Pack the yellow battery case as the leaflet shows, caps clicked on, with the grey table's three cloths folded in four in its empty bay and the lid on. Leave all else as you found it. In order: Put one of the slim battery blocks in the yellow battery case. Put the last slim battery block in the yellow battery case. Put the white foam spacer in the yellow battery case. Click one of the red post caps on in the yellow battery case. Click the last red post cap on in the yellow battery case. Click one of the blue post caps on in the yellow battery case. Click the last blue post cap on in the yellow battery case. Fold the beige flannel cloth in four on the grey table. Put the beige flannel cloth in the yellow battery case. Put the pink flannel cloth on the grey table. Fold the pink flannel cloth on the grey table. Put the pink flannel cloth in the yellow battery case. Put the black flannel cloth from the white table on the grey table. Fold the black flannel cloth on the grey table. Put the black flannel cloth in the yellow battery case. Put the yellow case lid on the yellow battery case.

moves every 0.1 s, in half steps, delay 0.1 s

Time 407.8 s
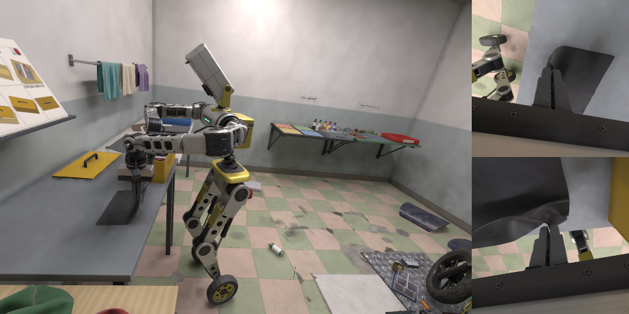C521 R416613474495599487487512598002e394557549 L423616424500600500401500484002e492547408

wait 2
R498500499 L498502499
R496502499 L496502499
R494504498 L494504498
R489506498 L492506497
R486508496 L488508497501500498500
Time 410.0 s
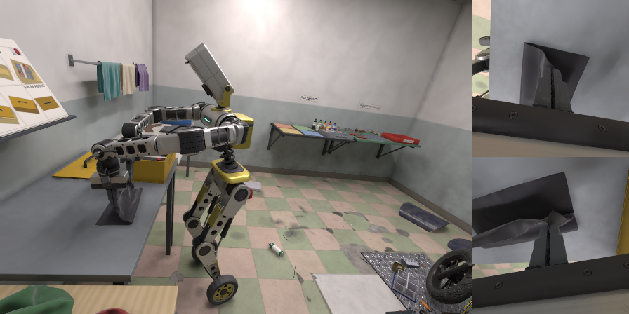C521 R395621469501599485488515598002e394563549 L404624419509600501402509484002e469552418

R479522495499500497500 L482518495
R482522495499500497500 L483520496
R482522495499500497500 L484520494499500497500
R483524493499500497500 L484522494
R482526495501500496500 L483522496499500497500
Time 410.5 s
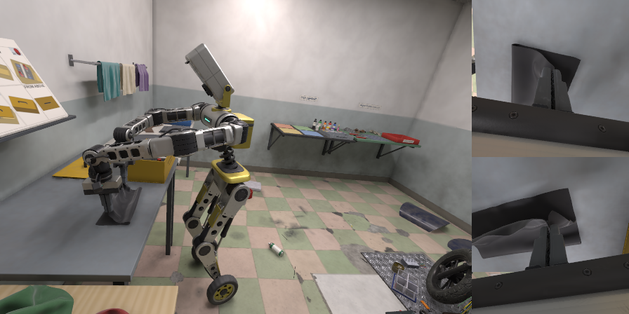C521 R389627467505599485488516598002e396566547 L399629418512599501402512484002e462556423

R483524496501498496500 L486522496
R486524496499498497500 L488522497501500498500
R488524497499500497500 L491522496501500498500
R489522498 L492520497499500497500
R492520497501500498500 L494518498
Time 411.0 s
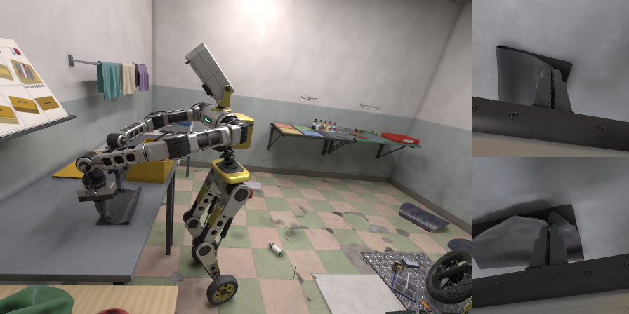C521 R385634466509598485488516598002e399570544 L395635417514599502402514484002e456562429

R494518498 L494514498
R496512499501500498500 L496510499501502498500
R497508501 L497508501
R498504499
hold
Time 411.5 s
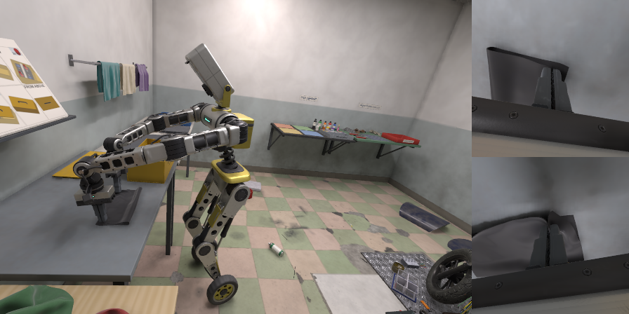C521 R383638466511598486488515598002e401572541 L394639416515599502402516485002e452566434

L498500499
hold
hold
hold
R502502501500500500510 L501500498500500500510
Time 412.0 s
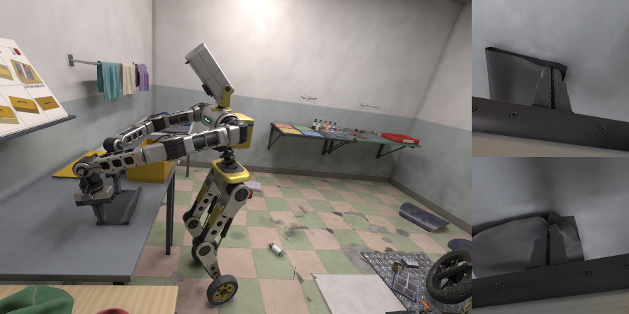C521 R383638466510598486488515598002e401572541 L393639416515599502402515484002e452566435

R504502501500500500522 L500500500500500500522
R506502502
R506502502500500500526 L497500501500500500504
R502500501 L498498499
R500498500 L498496499
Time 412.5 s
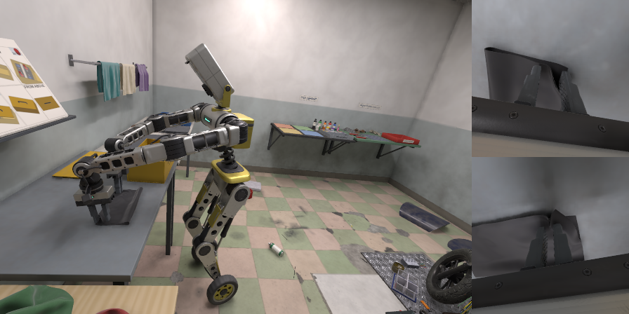C521 R384639466510598486488515598010e401572542 L393639416515599502402515484028e452566435

R500494500 L498494499
R500492500502502501500 L500492500499500502500
R500486500 L501486498
R501478498502504504500 L501480498499500504500
R500472500504506505500 L503472499499498504500
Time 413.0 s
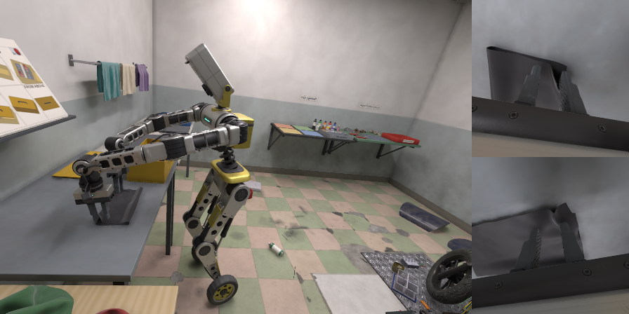C521 R384637466510599486489515598028e400571542 L393637416515599502402515484028e453564434

R499470502505508503504 L504468498499498504503e518470476
R500472500503516502500 L505468496501500506500
R502476501502524501500 L509472494501500506500
R503484502503530499500 L512478493499498504500
R504488501503534499505 L513482495499498504505
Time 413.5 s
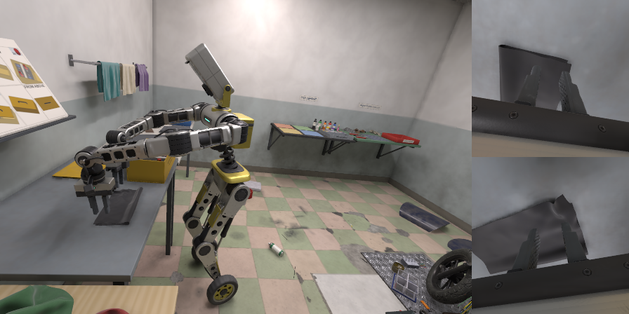C521 R384629466505599489502511599032e399567542 L395629415509600502402510484028e458557426

R504490501501534498500 L514484493499498504500
R503490502501534498503 L514484493499498504500
R503490502501536498500 L516484494
R503490502501536498500 L516482494499500504500
R503490502501534498500 L514482493499498504500
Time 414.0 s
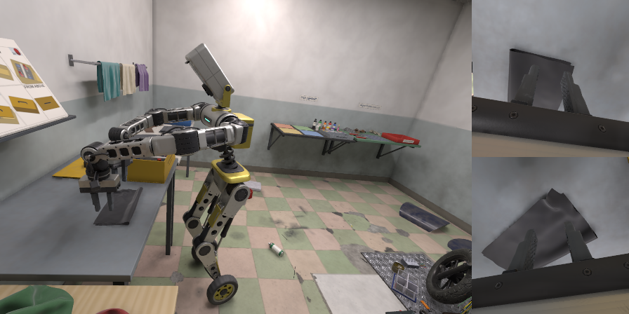C521 R386626467503599489535510593040e398565543 L399624413506600501402506482033e466554420

R503488502501534498505 L514484493499498504503
R503490502501534498500 L513484495
R503490502501534498503 L514484493501498503500
R503490502503534499500 L514484493499498504500
R503490502503536499500 L514482493499498504500
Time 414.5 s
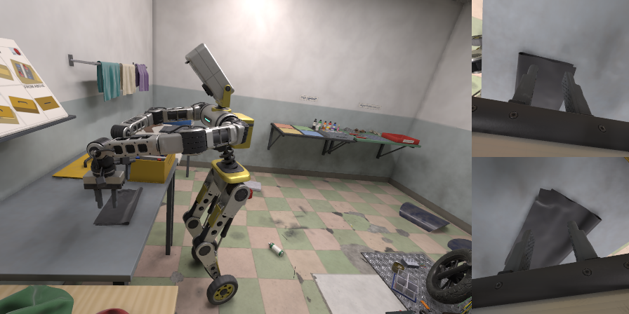C521 R386623467500599489564508577048e397563544 L403619411502600500402502480036e472551416

R504490501501536498500 L514482493499498504500
R503490502501534498505 L514484493499498504500e521484490
R503490502501534498500 L514484493501498503503
R503490502501534498500 L514484493501498503500
R503490502501534498500 L514484493499500504500
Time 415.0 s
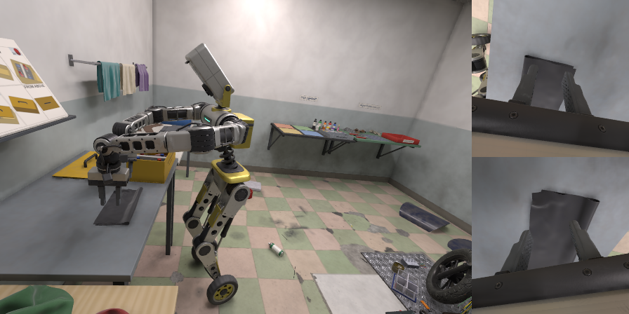C521 R387621468498600491586506551053e397562544 L407615409497600500402497479039e479547413

R503490502501532498504 L514484493499498504500
R503492502501528498500 L512486496
R503494502501524498500 L511488495499500502500
R502494501501520498500 L508490496499500502500
R502494501500514500500 L505492496
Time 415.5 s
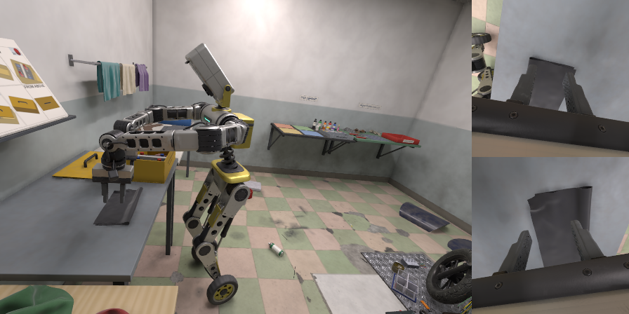C521 R388618468498600493597504524057e397560544 L410610408494600499403494478039e485546411

R502496501500510500500 L504496498
L503498499502500501500
R500500500500502500500
hold
hold
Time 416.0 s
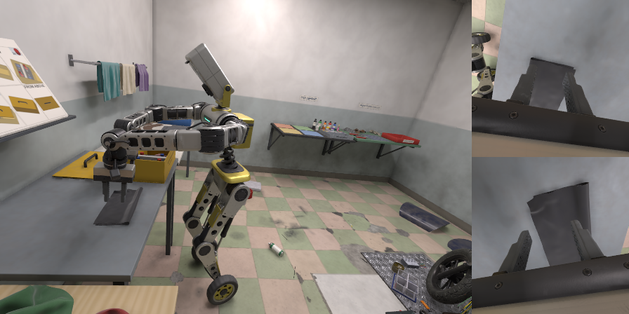C521 R389617469497600493599504516057e397560544 L411609407493600500403493477039e487546410

R500500500500502500500
R500500500500504500500
R502502501501510498500
R502504501501514498500
R502506501500518500500
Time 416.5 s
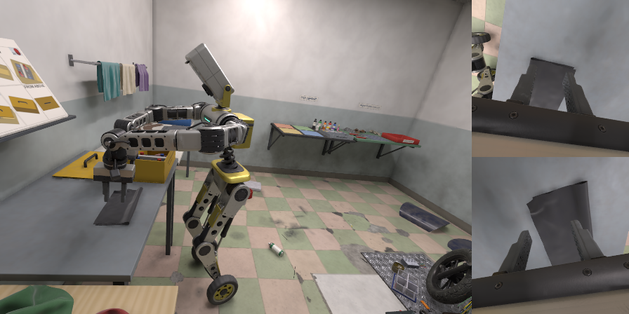C521 R389618469498600494599503510057e397560544 L411609407493600500403493477039e487546410

R502506501500524500500
R502508501501528498500
R503508502501530498500
R503508502501532498500
R501508503501534498500
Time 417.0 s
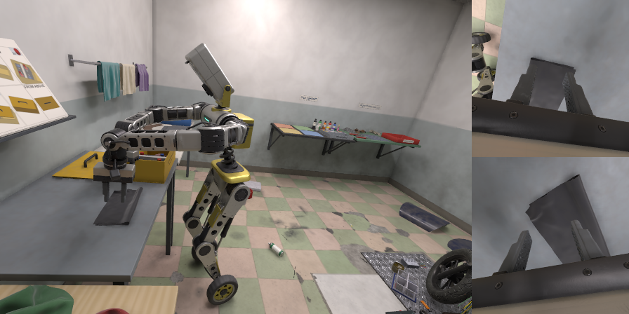C521 R389619469497600495599502485057e397561544 L411609407493600500403493477039e487546410

R503508502501534498500
R503508502501532498500
R503508502501532498500
R502508501501532498500
R502508501501532498500
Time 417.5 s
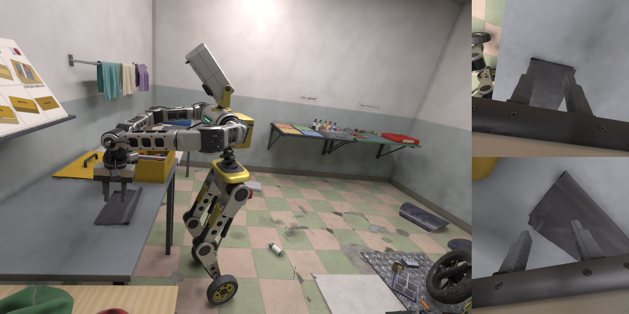C521 R390622470497600497589501454057e397562543 L411609407493600500403493477039e486546410

R503508502501534498500
R503508502501534498500
R503510502501532498500
R502510504501532498500
R503508502501532498500
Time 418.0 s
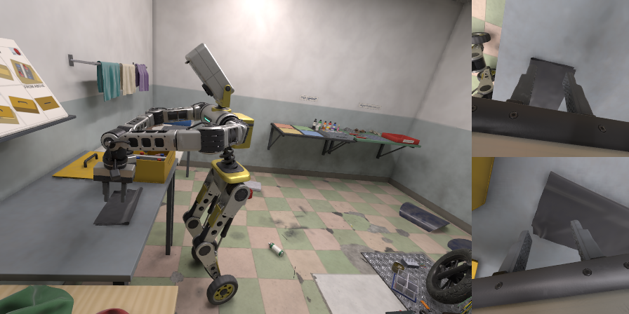C521 R391624470498600499570500429057e398564543 L411609407493600500403493477039e487546410

R502506501501532498500
R503508502501534498500
R503510502501534498500
R503512502500532500500
R503522502498528499500
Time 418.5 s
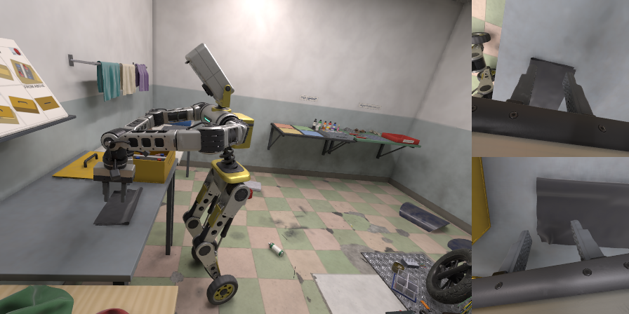C521 R392627471500600500543500410057e398565543 L411609407493600500403493477039e487546410

R502532501497526498500
R502540501497524498500
R503542502497522498500
R502538501497518501500
R500534500497512501500
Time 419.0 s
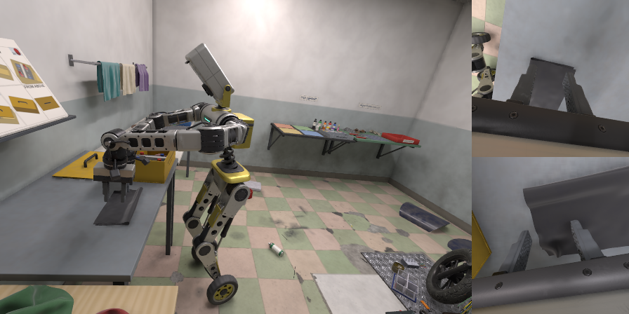C521 R392636471501600497521497402057e399571544 L411609407493600500403493477039e487546410

R500526500498506499500
R499520502500502500500
R500514500
R500508500
R501510498
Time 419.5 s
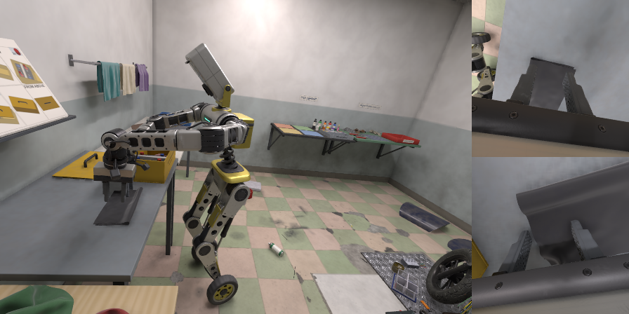C521 R392641471500600497517497401057e400574544 L411609407493600500403493477039e486546410

R502510497498500499497
R502508494
R503510492
R502508489497498501494
R503508488496498499489
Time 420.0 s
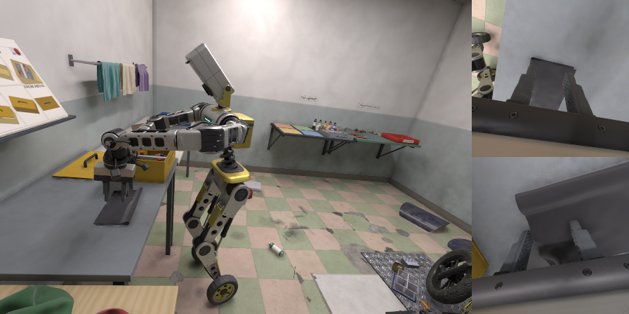C521 R392641471500600497516497401050e400574543 L411609407493600500403493477039e486546410

R504508491
R504510491497500498493
R503510488
R503508488496500499494
R504510486
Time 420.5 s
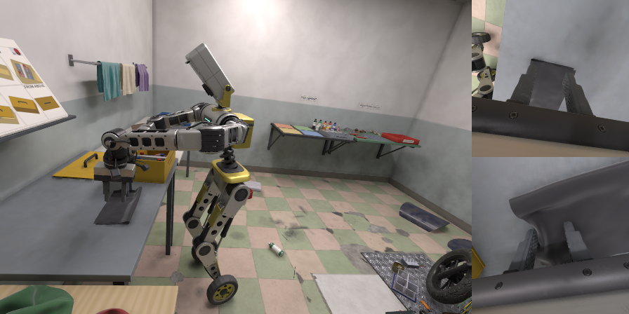C521 R392641470501600496516496401034e401574542 L411609407493600500403493477039e486546410

R505510489496498499494
R504510486
R503510488495500497494
R504510486494500498500
R505510489494500498494
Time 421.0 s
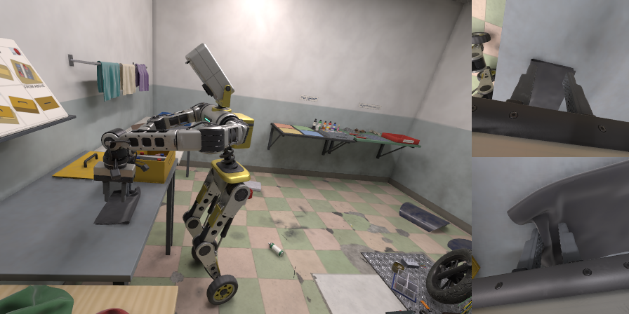C521 R393641468501600494516494402024e401574541 L411609407493600500403493477039e487546410

R504510486
R505510489496498499494
R504510486496498499500
R505510489498500499495
R506510487
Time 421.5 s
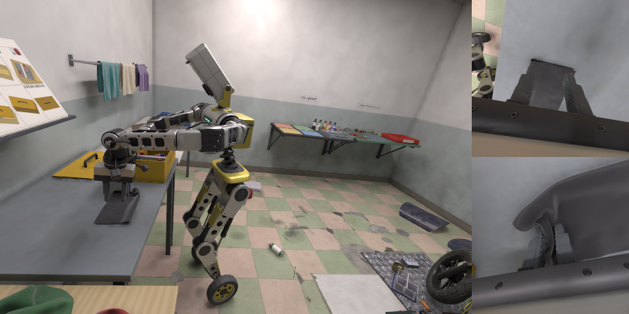C521 R393641466501600492517492402011e401574541 L411609407493600500403493477039e486546410

R503510492498500499494
R502510497498500499494
R501512498
hold
hold
hold
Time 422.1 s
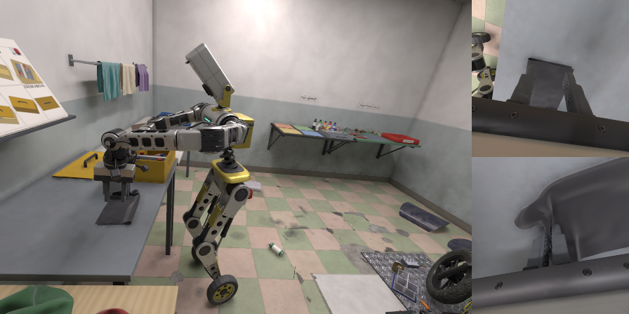C521 R393641465501600491516491402006e402574540 L411609407493600500403493477039e487546410

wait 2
R502510501
R502506501
R500500500503500499500
R500492500504500501490
R500480500504500501500
R501468498504500501500
R502460497506500502500
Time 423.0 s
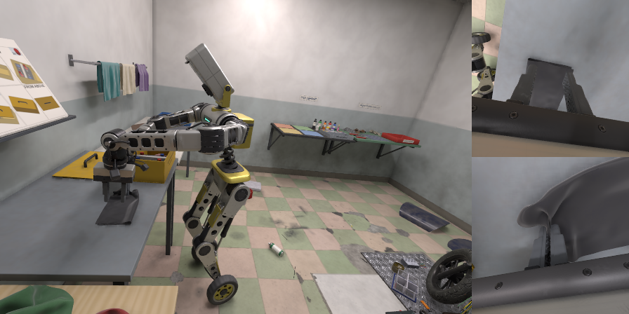C521 R393639465501600494516493402003e402573539 L411609407493600500403493477039e487546410

R502456497507500500500
R499450497507500500500
R498446499506500502500
R501444498
R502442497502502501500
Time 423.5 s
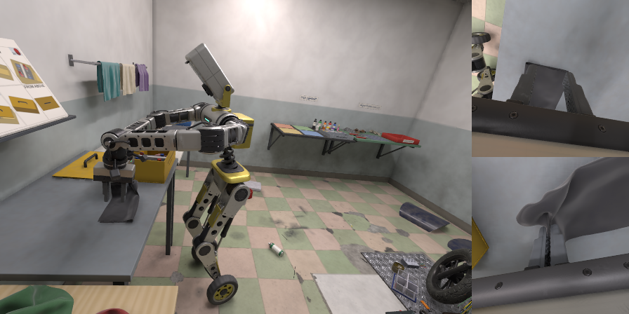C521 R394626464500600499516499401003e403565536 L411609407493600500403493477039e487546410

R499440497
R499440497
R500442500
R500442500
R498442503500502500500
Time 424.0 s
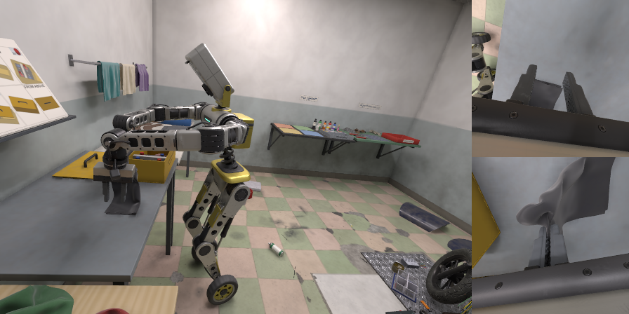C521 R394609463500600500515500401003e402557535 L411609407493600500403493477039e487546410

R497444508
R495444511497502501500
R493444514496502502500
R492446516496500502500
R493448517496500502500
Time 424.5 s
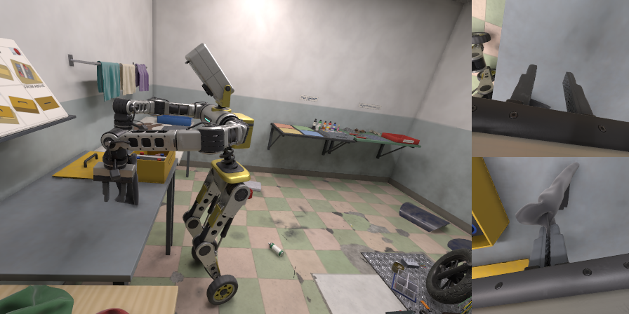C521 R393593466499600498513498401003e400549538 L411609407493600500403493477039e487546410

R494452516496502502500
R494458513496500502500
R494462513497500501500
R496470509497500501500
R496476507
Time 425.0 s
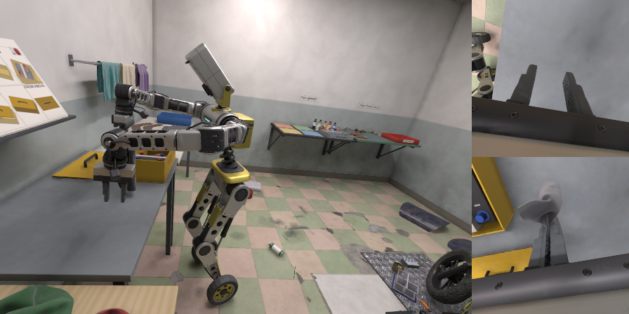C521 R391581469497600494513495401003e398542543 L411609407493600500403493477039e487546410

R497480505
R499488504499502502500e498502503
R499494504
R499498502500500500500
hold
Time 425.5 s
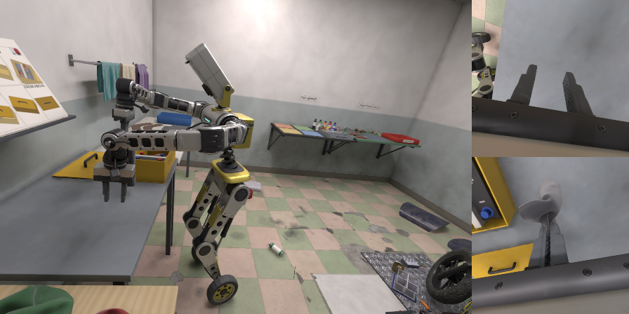C521 R390576471496600493512493401003e397541545 L411609407493600500403493477039e487546410

hold
hold
hold
hold
hold
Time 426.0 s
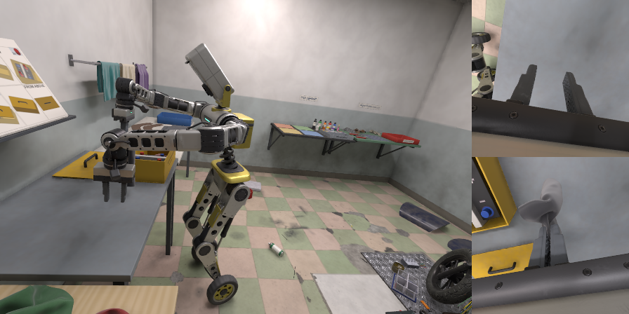C521 R390576471496600493513493401003e398541544 L411609407493600500403493477039e487546410

hold
hold
hold
hold
R500498500
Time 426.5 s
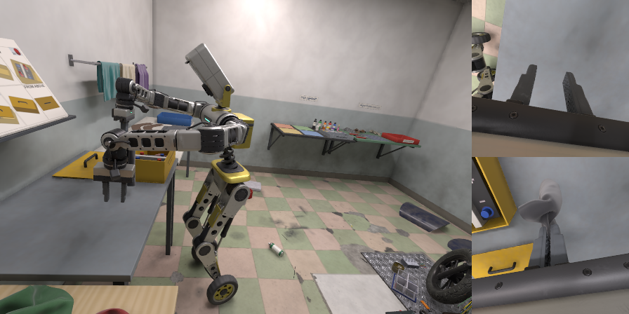C521 R390576471496600493513493401003e398541544 L411609407493600500403493477039e487546410

R499496502
R499492504
R500488507
R499484509499500502500
R498482511
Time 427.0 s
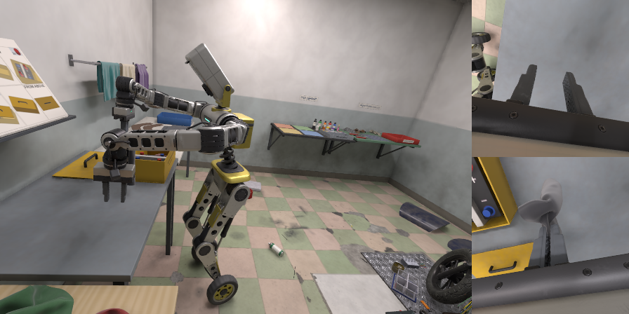C521 R390574472496600493513493401003e397540545 L411609407493600500403493477039e487546410

R496478514e497484515
R497474515497502501500e497472519
R498470518e497472522
R497466519499500502500
R497464522499500502500e498474521
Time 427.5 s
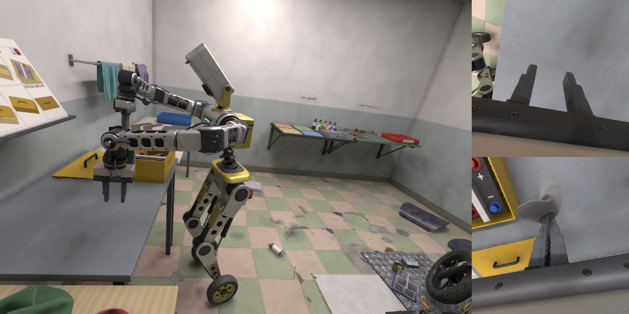C521 R390567476495599491512492401003e396535550 L411609407493600500403493477039e487546410

R497462527499502502500e499466526
R498464532e499468531
R502466537499500502500e497470537
R505470542501500503500e498470542
R510476550e496476548
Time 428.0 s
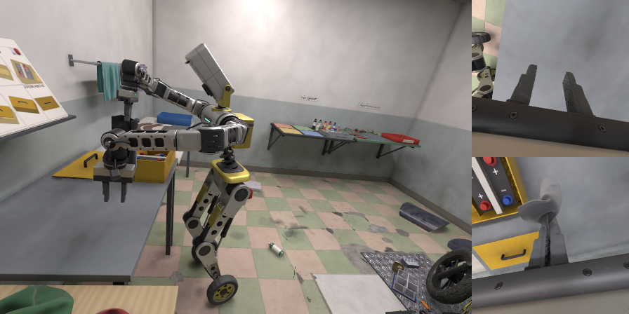C521 R389558483493599490511491401003e396527558 L411609407493600500403493477039e487546410

R513484557502502501500e496476555
R516490562503502499500e498478561
R517494564
R517496564504502498500
R517496564e504486558
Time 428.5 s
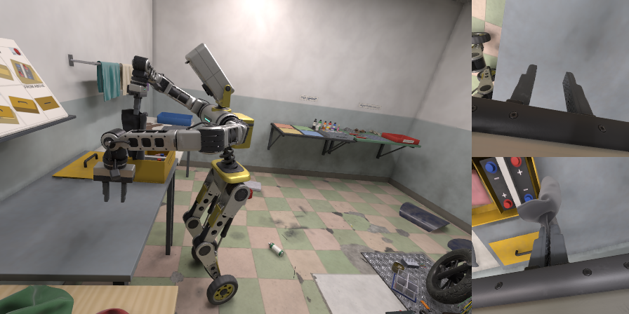C521 R393553500491599491511492401003e395521574 L411609407493600500403493477039e487546410

R515496563503500499500e509482562
R511496565503500499500e506494559
R506500567506502499500
R501500566
R500500565503500499500
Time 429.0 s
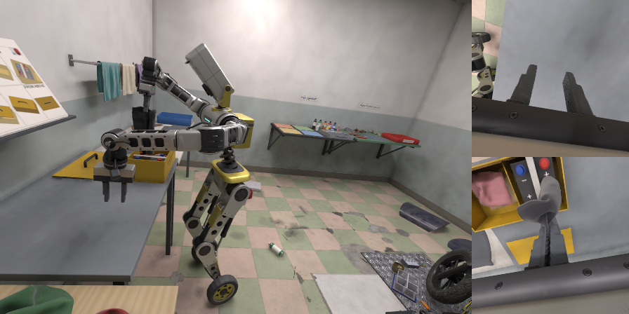C521 R396553518492599494509495401003e396520590 L411609407493600500403493477039e487546410

R496500567504500498500e516498559
R493500568506500499500e522494561
R494502566
R494504566504500498500
R493506565
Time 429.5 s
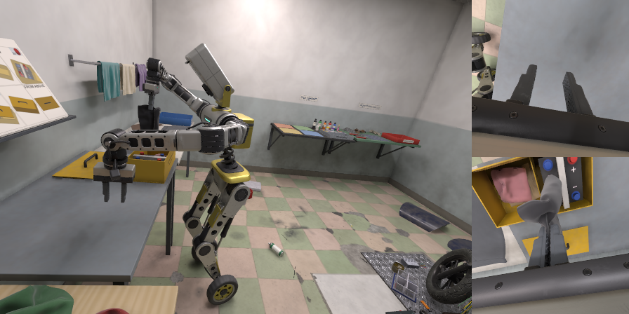C521 R396553537492600497509498400003e400521607 L411609407493600500403493477039e487546410

R494508563504500498500
R494512559504500498500
R495516554502500497500
R495518550502500497500
R496518545502500497500
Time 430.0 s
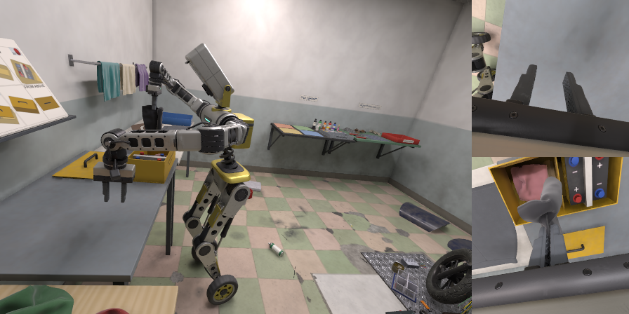C521 R394556554495600499509499400003e404529621 L411609407493600500403493477039e487546410

R497516541501500496500
R496516538501500496500
R495514533
R495512528501500498500
R499510523
